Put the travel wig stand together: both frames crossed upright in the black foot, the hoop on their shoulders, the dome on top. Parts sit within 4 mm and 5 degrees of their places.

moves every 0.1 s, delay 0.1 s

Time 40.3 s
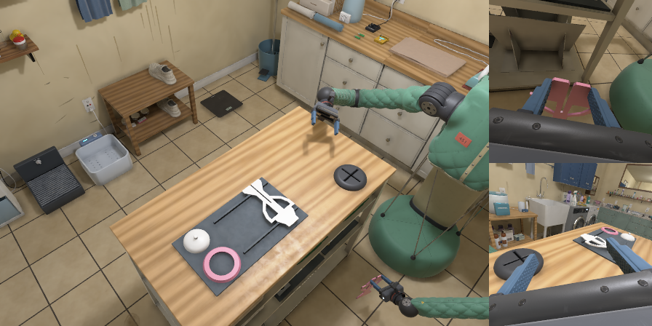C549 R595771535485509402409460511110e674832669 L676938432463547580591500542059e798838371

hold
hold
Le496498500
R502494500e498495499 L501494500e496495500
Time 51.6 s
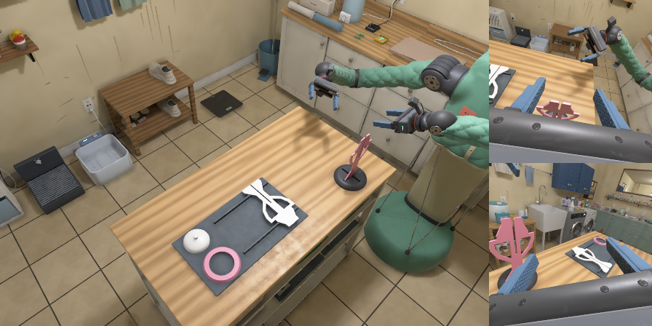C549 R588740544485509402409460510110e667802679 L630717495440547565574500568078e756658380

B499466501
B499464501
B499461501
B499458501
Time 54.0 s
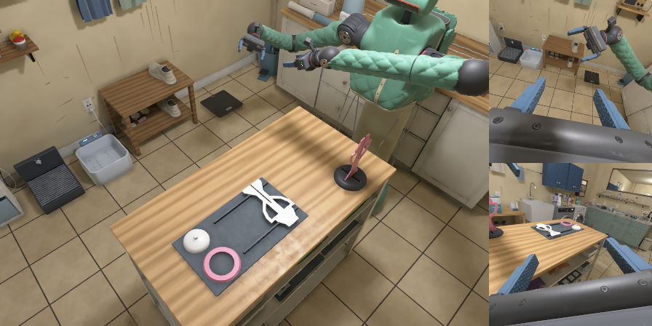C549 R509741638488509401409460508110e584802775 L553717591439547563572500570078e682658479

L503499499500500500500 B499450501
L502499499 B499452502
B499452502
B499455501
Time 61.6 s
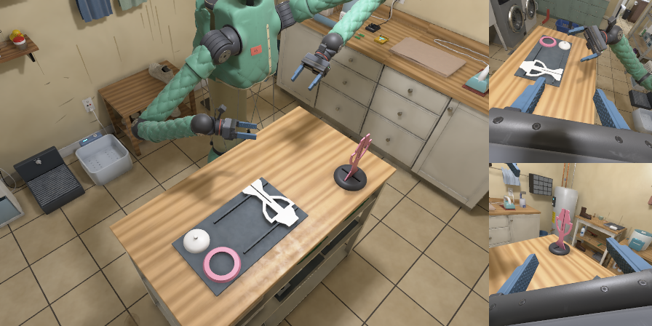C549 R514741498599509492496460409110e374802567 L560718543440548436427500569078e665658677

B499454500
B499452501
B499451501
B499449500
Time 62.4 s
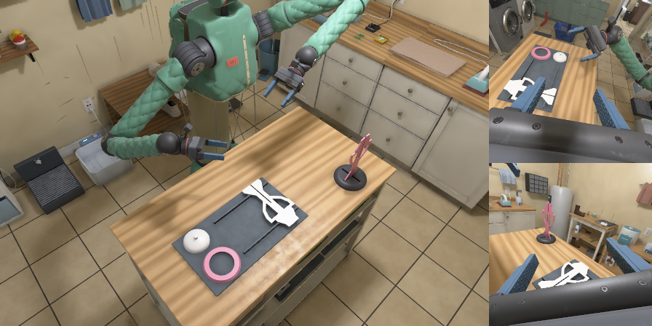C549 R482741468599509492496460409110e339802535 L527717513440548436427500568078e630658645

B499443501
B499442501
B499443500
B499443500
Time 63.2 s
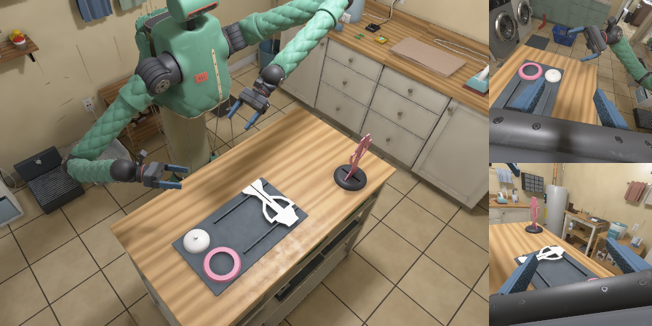C549 R449740438599509493497460409110e309802506 L494717483440548436427500568078e599659618

B499449500
B499452501
B499454501
B499456501
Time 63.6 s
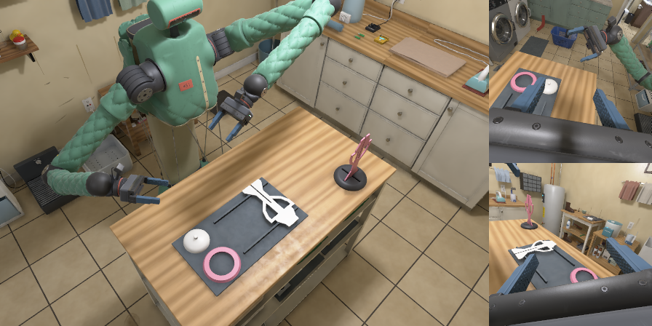C549 R432741421599509493497460409110e290802488 L477717467440548435427500568078e580659601

B499459500
B499462500
B499466500
B500469501
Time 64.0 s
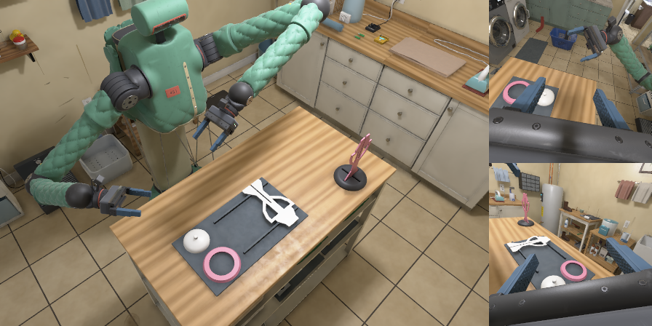C549 R420741410599509493497460408110e278802477 L464718456440548435427500568078e569659590

B500472501
B499477500
B499481500
B500484500
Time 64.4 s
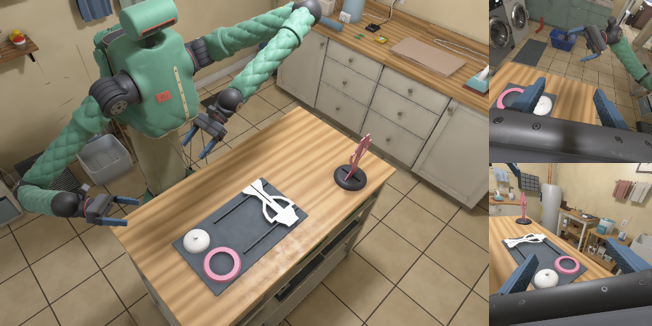C549 R412741402599509493497460408110e270802470 L457718448440548435427500568078e561659583

B500488500
B500493500
hold
hold
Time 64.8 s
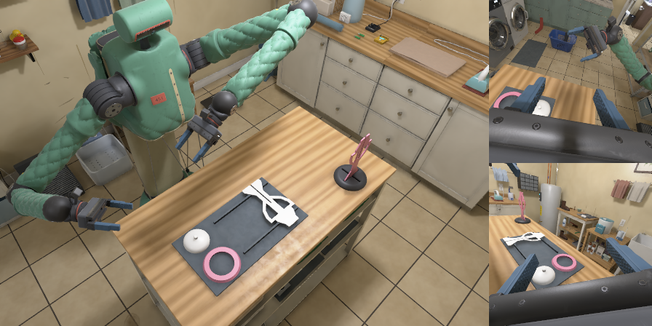C549 R409741399599509493497460408110e268802467 L453718445440548435427500568078e559659581

hold
hold
hold
L508506499504497500500
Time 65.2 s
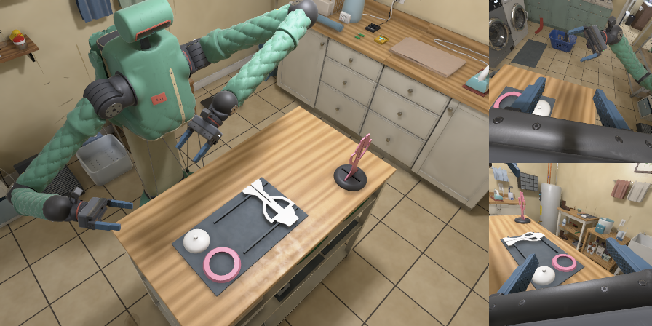C549 R409740400599509493497460409110e268802467 L454717446440548435427500568078e558659580

L518513499509495500500
L527519498513493500500
L532523497515491500500
L534525497517490500500
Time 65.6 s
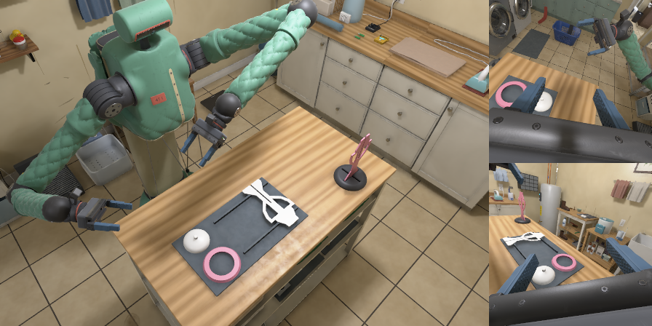C549 R409741399599509493497460408110e268802467 L460723444444555438423493563078e558659581

L532524497517490500500
L532524497517490500500
L532524497516490500500
R500498502 L533524498516490500500
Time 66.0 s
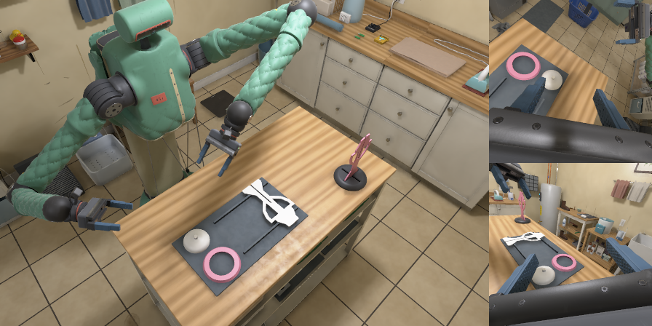C549 R409741400599509493497460408110e268802467 L476735442454571447414477545078e557658578

L533523498516491500500
L533523498517491500500
L533524498517491500500e493502478
L532524498517490500500e492502477
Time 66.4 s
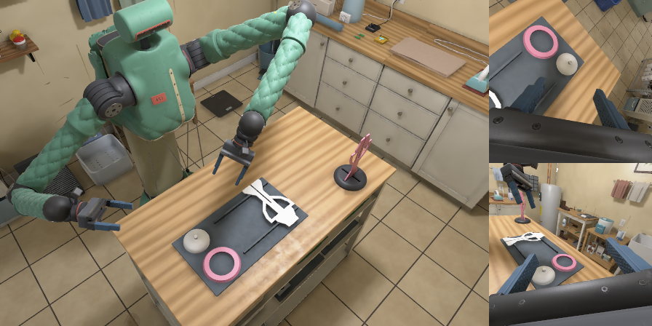C549 R409741400599509493497460409110e268802467 L490746440460582460409468527078e556658573

L532523498517490499500
L531523498516491499500
L533523498516490500500
L532522499516490500500
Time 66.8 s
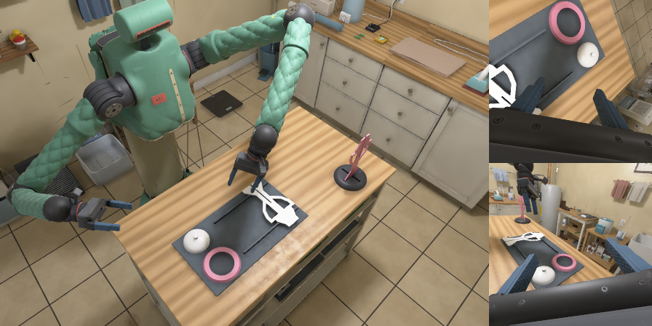C549 R409741400599509493497460408110e268802467 L503756438465590475407465505078e553660565

L533522499517490500500
L531522498517491500500
L531522498516491499500e497524469
L531522498516491499500e501532471
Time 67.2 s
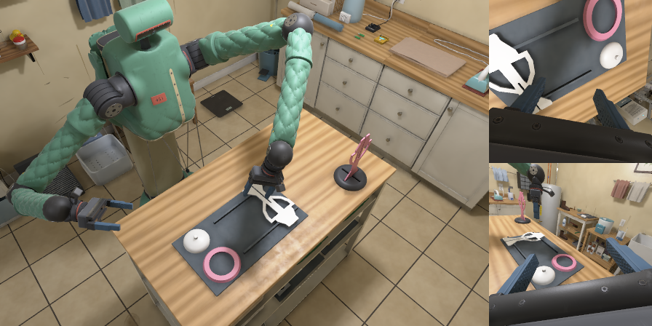C549 R409741400599509493497460408110e268802467 L517766437466594494408466483078e552666556

L531522499516491500500e504539473
L531522499517490500500e503542472
L531521499516490500500e502543472
L531521498516491500500e500546471
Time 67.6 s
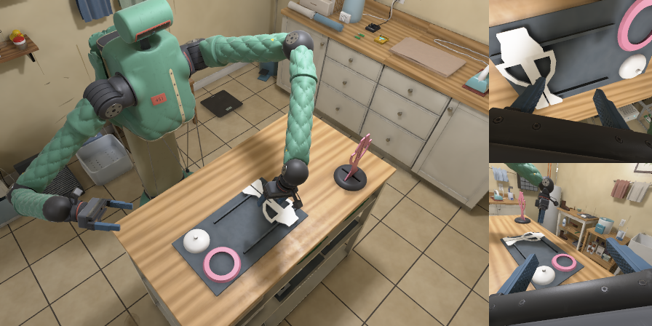C549 R409740400599509493497460409110e268802467 L531776435466593512411473463078e554681547

L530521499516491500500e495543468
L530522499517491500500e493548468
L530520498516491500500e490549466
L531522498517490500500
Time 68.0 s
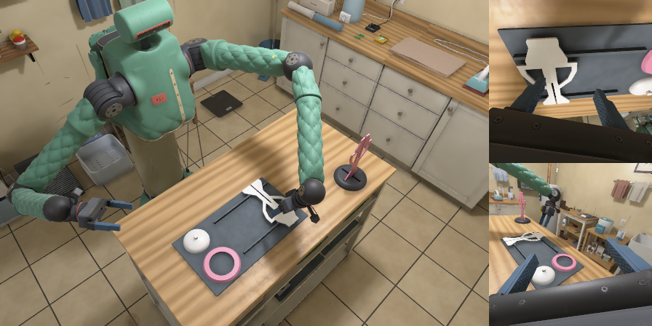C549 R409741400599509493497460408110e268802468 L542784434464589527417482448078e553693540

L530520498516491499500
L525517498514493499500
L520513499511494500500
L511507501506496500500
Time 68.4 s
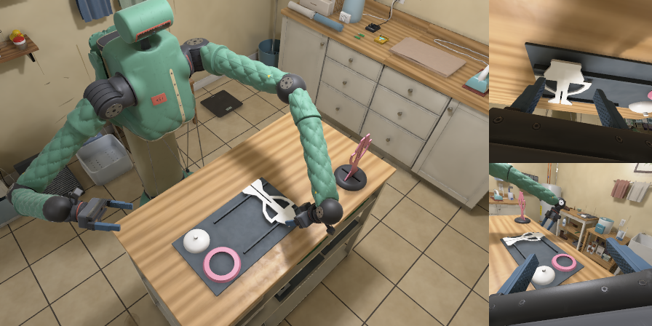C549 R409741399599509493497460408110e268802468 L556794432459580543425498434078e545713525

hold
hold
hold
hold
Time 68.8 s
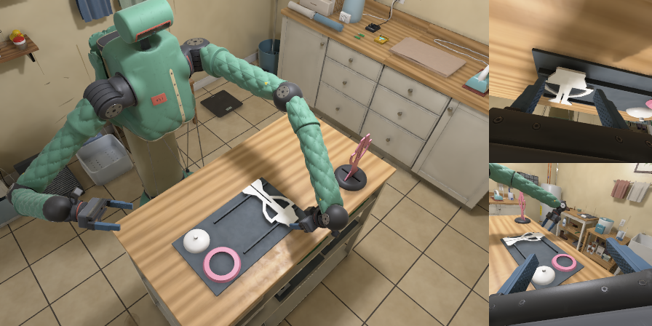C549 R409740400599509493497460409110e268802468 L557795432458579545427500432078e545714524

L500499501
L500499501
L500499501
hold
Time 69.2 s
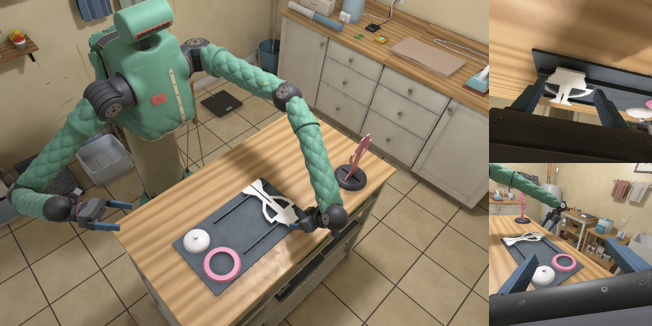C549 R409741399599509493497460408110e268802468 L557795431458579545427500432078e545714524

hold
L494512508
L490526514
L490529514
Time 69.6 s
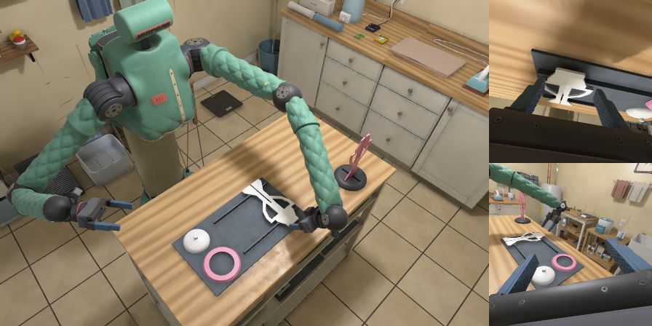C549 R409741400599509493497460408110e268802468 L556799433458579545427500432078e547716526

L494521509500500500492
L496512505
L498506504
L499501503
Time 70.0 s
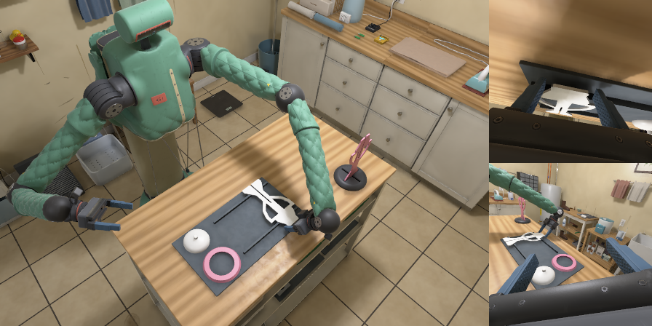C549 R409741400599509493497460409110e268802468 L554808436458579545427500432070e548718527

hold
hold
L500498501500500500460
L500499501500500500460
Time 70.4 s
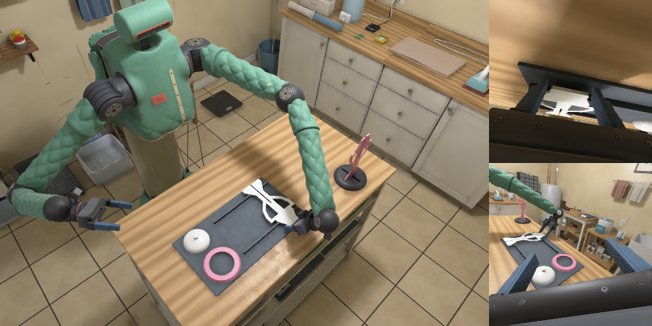C549 R409741400599509493497460409110e268802468 L553808436458579545427500432070e548718527

L500499502500500500490
L500499502500500500490
L500496502500500499490
L501483503
L503467505500499499500
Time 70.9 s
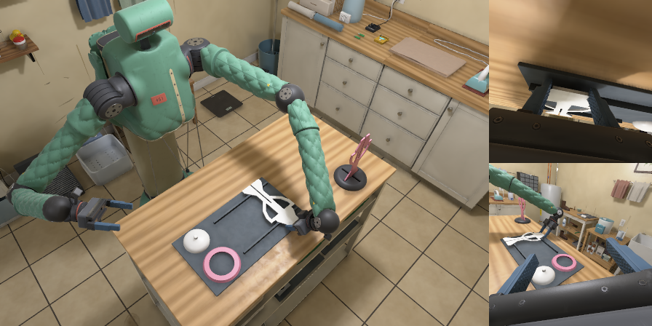C549 R409741400599509493497460408110e268802468 L554808436458579545427500432059e548718527

L511456511500497496500e502475507
L520452518500495493500e505468513
L526452522500494491500e506466518
L529454524500493490500e508472518
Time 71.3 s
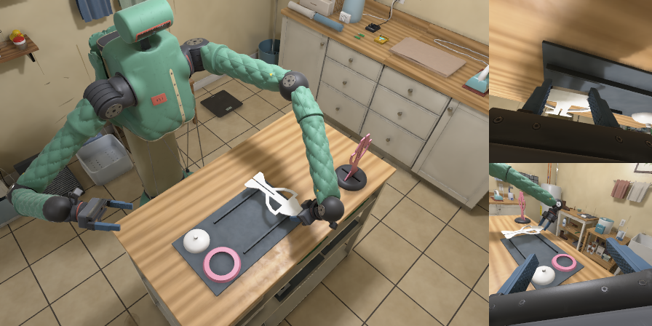C549 R409741400599509493497460409110e268802468 L560790441463582543430506428059e553700537

L529457523500492490500e510480523
L530458523500492490500e510484523
L530458523500492489500e505479519
L531456523500492488500
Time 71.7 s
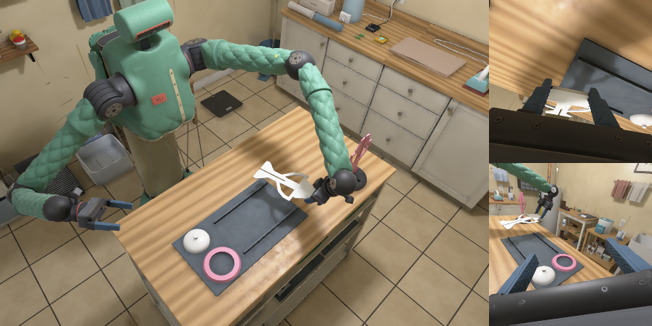C549 R409740400599509493497460409110e268802468 L570775449470587539439514422059e557691547

L530455524500491488500
L529456524500491488500
L530456525500491487500e504486518
L530455525500491487500e503487518
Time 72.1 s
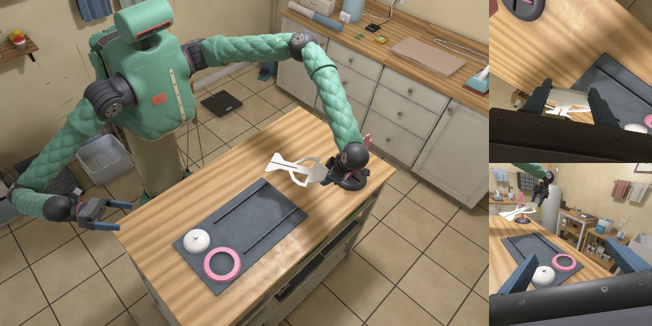C549 R409740400599509493497460408110e268802468 L585754459483592534455524414059e559675562

L529457525500491487500
L529454524500490486500
L527455524500490486500
L526454525500489485500e497484513
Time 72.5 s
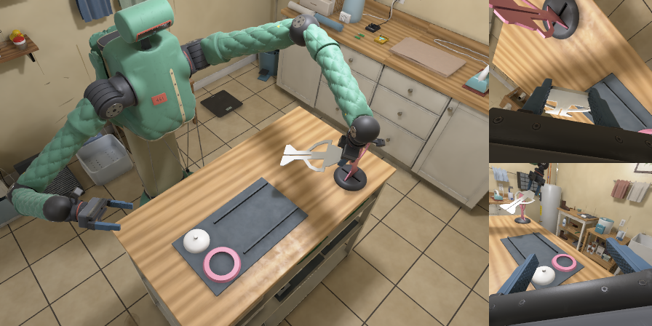C549 R409740400599509493497460409110e268802468 L596739467496594533471530409059e559667570

L525455526500489485500e499489514
L524457526500489485500e497488511
L523457524500489485500e492483507
L521457523500489484500
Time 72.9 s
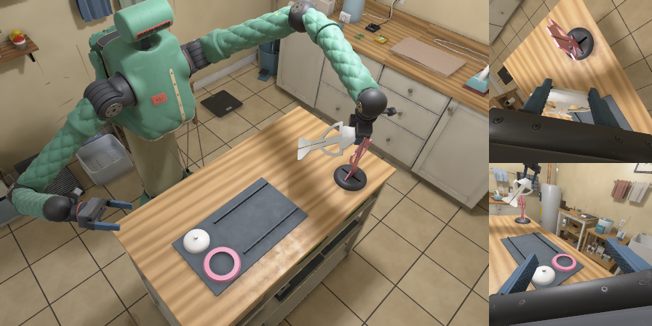C549 R409741400599509493497460409110e268802468 L607720477511594532493533406059e558659580

L518459521500489484500
L516461521500489484500e494490504
L515464520500489484500e498497504
L514467519499489485500
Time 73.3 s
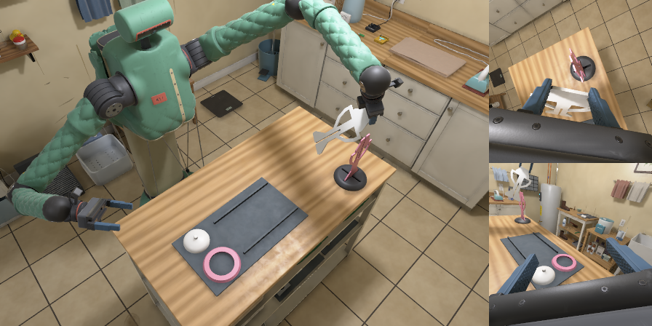C549 R409741400599509493497460408110e268802468 L615703486528590535516531406059e555650586

L513468518499489485500
L511469516500489484500
L508471514500489484500
L507473513500489484500
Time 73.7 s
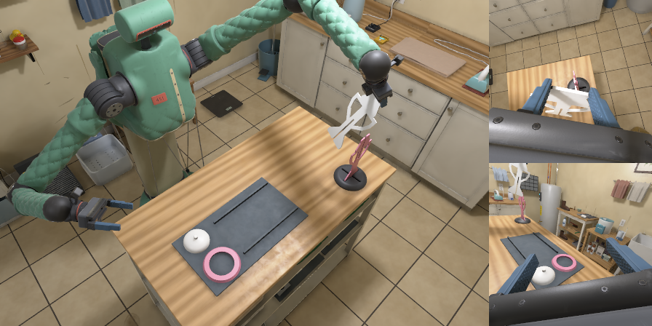C549 R409740400599509493497460409110e268802468 L621690492542582539537524410059e552645590

L508476512500489485500
L508478511500489485500e496499489
L507481510499489484500e501504490
L506485508499490485500e500504488
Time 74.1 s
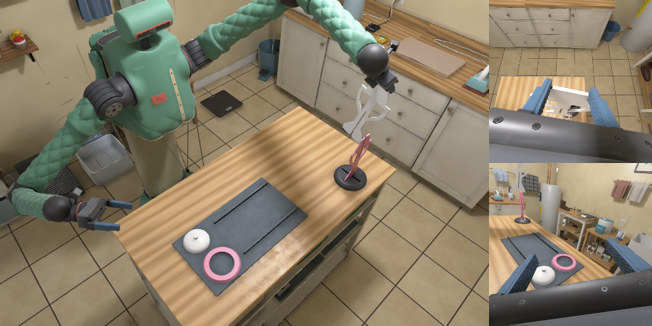C549 R409741400599509493497460408110e268802468 L624680496552572546556513418059e548641590

L505495506500492488500e500504486
L502504504500494492500e501505486
L500507503500497496500
hold
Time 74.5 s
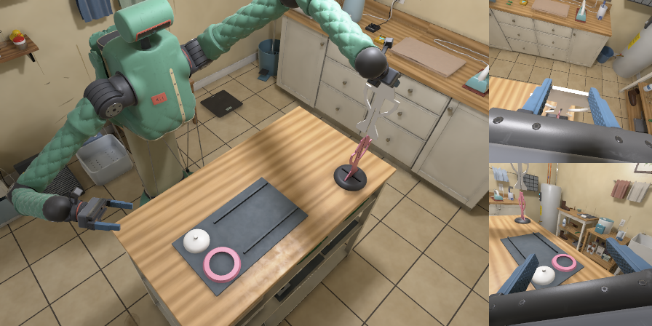C549 R409740400599509493497460409110e268802468 L627678498558562552566501425059e548641589

hold
hold
hold
hold
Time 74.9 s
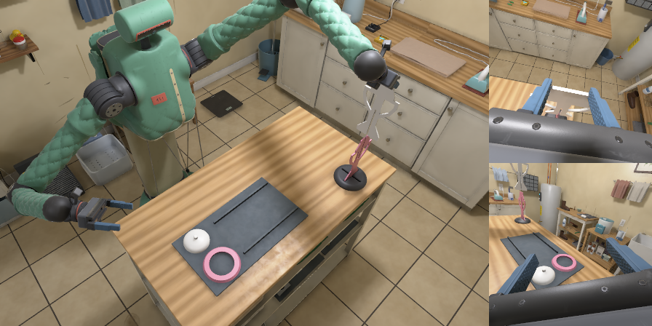C549 R409740400599509493497460409110e268802468 L627679498559561553567500426059e548641589

L500499503
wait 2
L500498502
hold
L500500502
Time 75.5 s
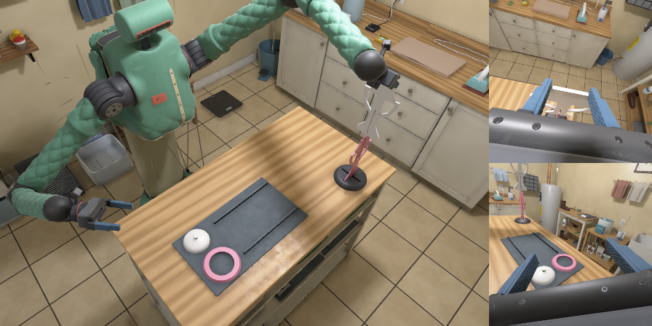C549 R409740400599509493497460409110e268802468 L627679499559562553567500426059e548641589

L500507502
L501515503
L501522503
L500528503
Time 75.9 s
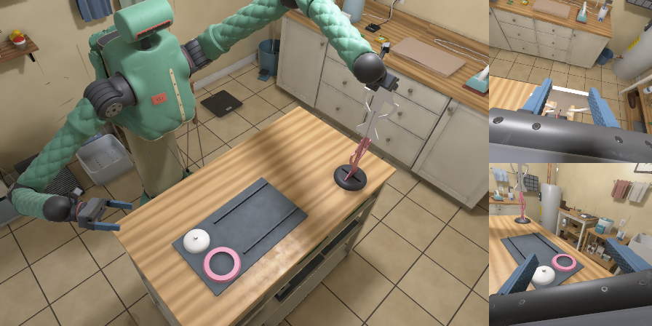C549 R409741400599509493497460408110e268802468 L627682499559561553567500426059e549642589

L500536502
L500543502
L499546501500499501500e510518488
L499544502e510519488
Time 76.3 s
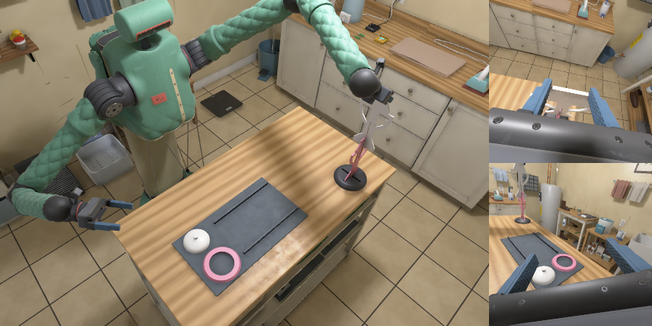C549 R409741400599509493497460409110e268802468 L627697499559561553567500426059e553647590

L500533502e513522493
L500525503e516526497
L500519503e513521495
L500519502
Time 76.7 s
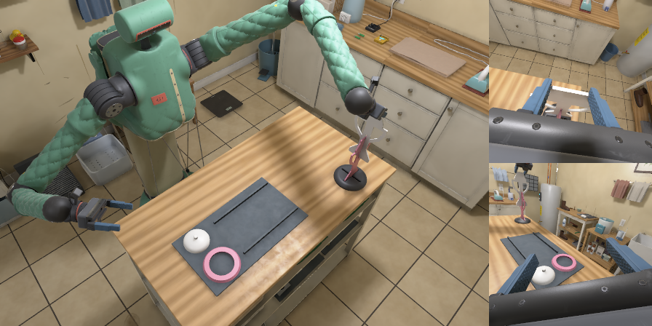C549 R409741399599509493497460408110e268802468 L627713499558562553567501426059e558654590

L499525501
L499534501
L500540502
L501540502
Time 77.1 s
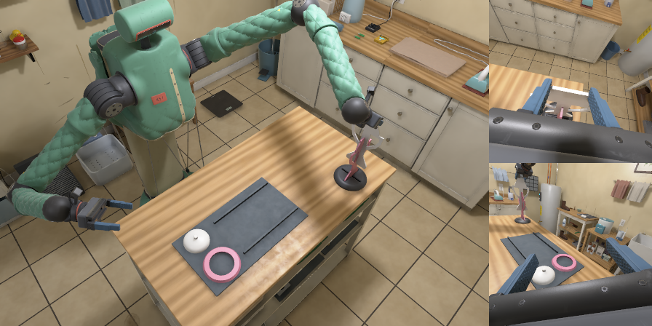C549 R409741400599509493497460409110e268802468 L627724499558562553567501426059e562660589

L500537502
L499532502
L499526502e508521491
L499520502e510525494
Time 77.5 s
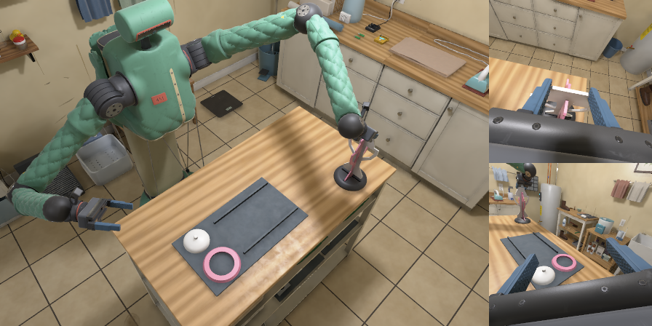C549 R409741400599509493497460408110e268802468 L627742499558562553568501426059e566669587

L500513502e508521495
L501508502e504513493
hold
L499500502
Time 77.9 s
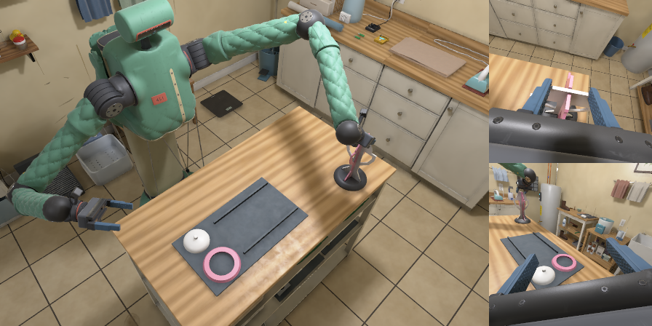C549 R409740400599509493497460409110e268802468 L627747499558562553567501426059e568673588

hold
hold
L501500502500500500517
hold
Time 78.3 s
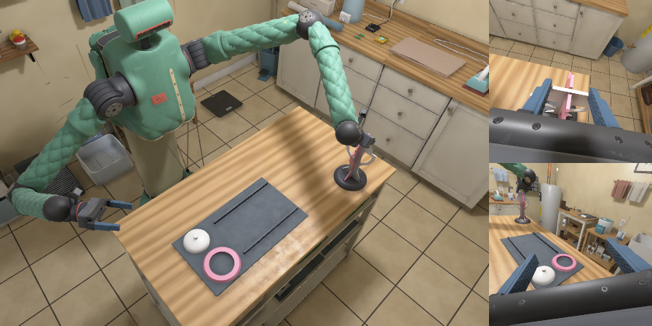C549 R409741400599509493497460408110e268802468 L627748499558562553567500426059e568673588

hold
hold
L498496500
L490489493
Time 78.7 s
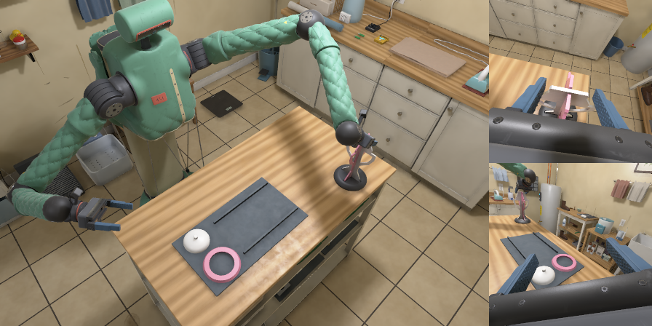C549 R409741400599509493497460408110e268802468 L627748499558562553567500426076e568673588

L481482485500502500460
L473487476500507501460
L468497472500513501465
L467508471501516501500e494498482
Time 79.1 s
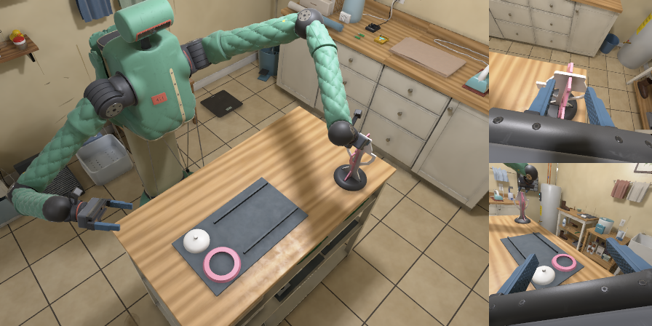C549 R409741399599509493497460408110e268802468 L616743489562562548560501420036e566670584

L468513471501518502500e494499482
L469516472500519502500
L468516472500520502500
L467515472500519502500
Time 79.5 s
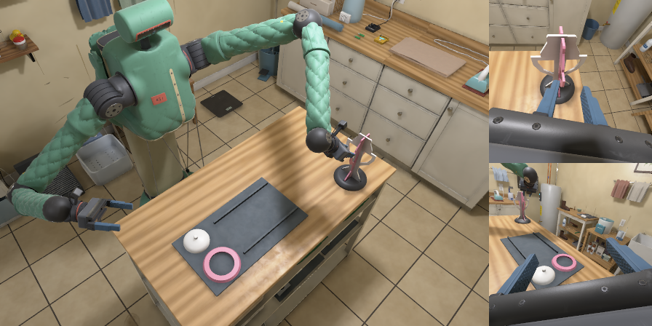C549 R409741400599509493497460408110e268802467 L602750477572563530536503407035e564669579

L467515472501519502500e505519487
L468515472501519502500e506522488
L469516472500519502500e502516486
L467515471500519502500e498509483
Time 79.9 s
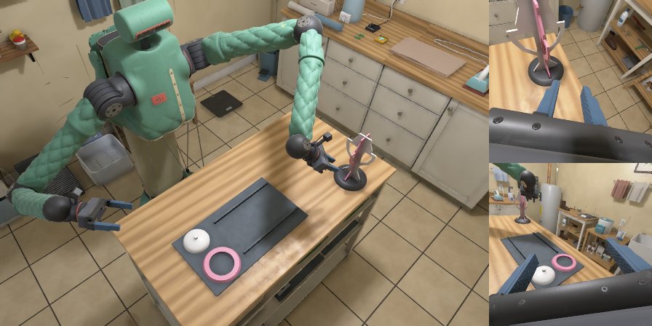C549 R409741400599509493497460408110e268802467 L589757464576565510509505401035e565674576

L466515471500519502500e497508481
L466515472500519502500e497508481
L467515473500519502500e497510481
L466515472500520502500e497511481
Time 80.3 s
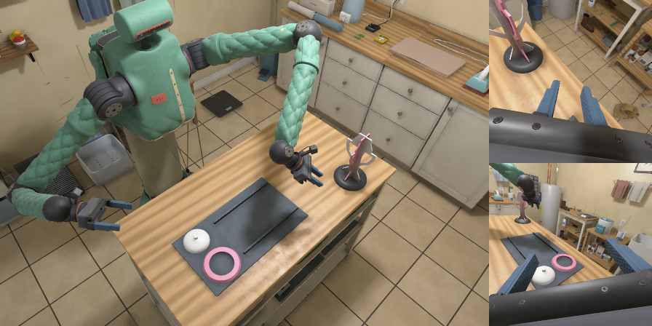C549 R409741400599509493497460408110e268802468 L576763453574566492484506401035e564676571

L466516472500519502500e496511480
L466515472500519502500e496511480
L466515472500519502500e496512480
L465514472501519502500e496512480
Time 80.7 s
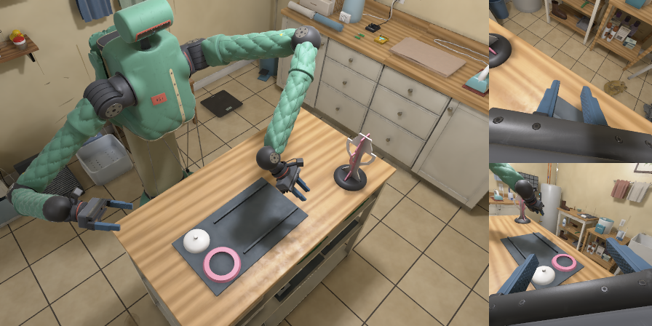C549 R409741400599509493497460408110e268802467 L559771439566569470454506411035e562679564

L465515473501519501500e496514479
L465515473500519502500e496515480
L464515473500520502500e495515479
L464515473500519502500e495516479
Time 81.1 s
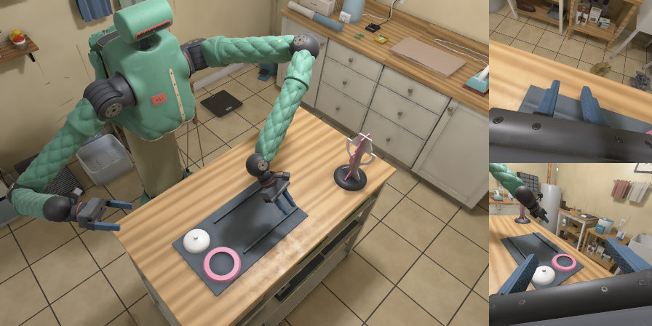C549 R409741400599509493497460408110e268802467 L546777428556570456434506425035e561682558

L464515473500519502500e494516478
L464515473500519502500e493516478
L465514473500519502500e493517478
L465514474500519502500e492516478
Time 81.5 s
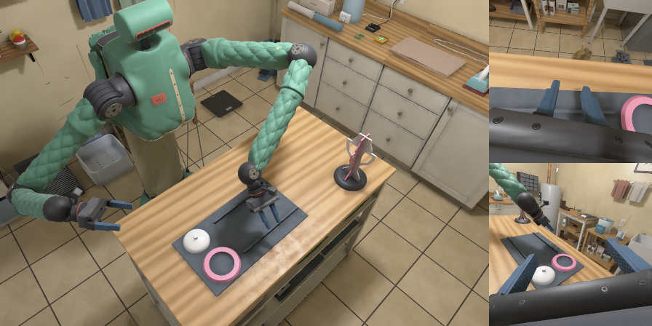C549 R409741400599509493497460408110e268802467 L530784416540572443416505446035e558687551

L465514474500519502500e490515476
L463515474500520502500e489516475
L463514474500520502500e487515474
L463515475500519502500e485515473
